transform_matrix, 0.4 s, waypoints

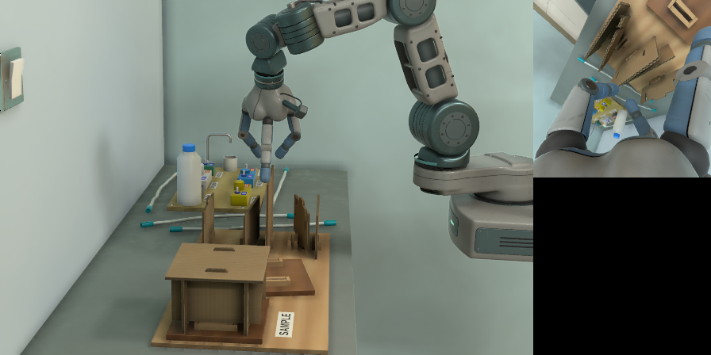R 560 70 223, 2 -32 -95, 100 6 0, 22, tips 0 -20 158, 124 0 138, 0 21 158, -124 0 138. Base. Camera 333 1872 651, 12 -96 -26, -99 -13 1
matrix: -0.053 0.998 0.021 0.560 0.945 0.056 -0.323 0.070 -0.324 0.003 -0.946 0.223; gripper: 0.022; thumb: 0.000 -0.020 0.158; index: 0.124 0.000 0.138; middle: 0.000 0.021 0.158; ring: -0.124 0.000 0.138
base: 0.000 0.000 0.000

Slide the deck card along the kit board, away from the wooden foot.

matrix: -0.056 0.998 0.017 0.560 0.945 0.058 -0.323 0.071 -0.324 -0.002 -0.946 0.214; gripper: 0.004; thumb: 0.000 -0.010 0.153; index: 0.122 0.000 0.140; middle: 0.000 0.006 0.151; ring: -0.122 0.000 0.140
